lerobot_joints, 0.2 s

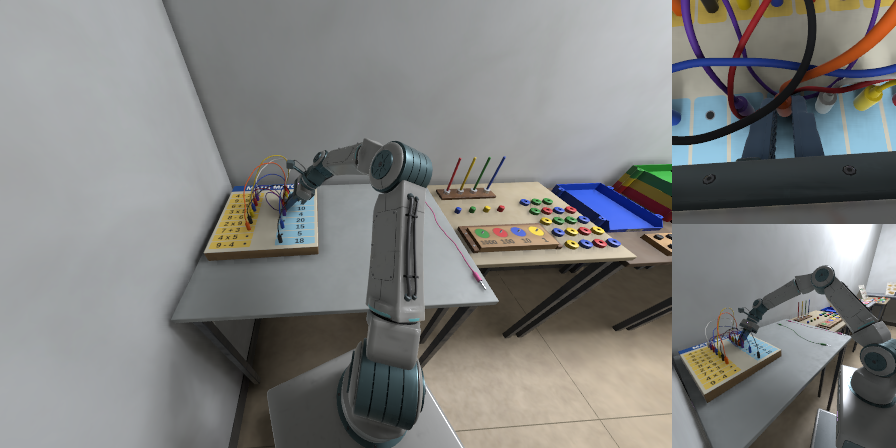R joints 36 47 40 82 19 51 -91, 688 23 63, 23 64 -73, 94 -33 1, 12. Torso joints 370. Base. Head -23 43. Camera -2 117 587, 67 -29 -68, -39 -92 0
{"j1.pos": 36.0, "j2.pos": 46.7, "j3.pos": 39.7, "j4.pos": 82.4, "j5.pos": 18.6, "j6.pos": 50.7, "j7.pos": -90.6, "grip.pos": 11, "t1.pos": 369.9, "forward.pos": 0.0, "left.pos": 0.0, "turn_left.pos": 0.0, "pan.pos": -23.2, "tilt.pos": 42.9}

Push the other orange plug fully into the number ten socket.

{"j1.pos": 35.5, "j2.pos": 46.1, "j3.pos": 39.2, "j4.pos": 82.2, "j5.pos": 18.0, "j6.pos": 51.1, "j7.pos": -89.7, "grip.pos": 0, "t1.pos": 369.4, "forward.pos": 0.0, "left.pos": 0.0, "turn_left.pos": 0.0, "pan.pos": -23.2, "tilt.pos": 42.9}
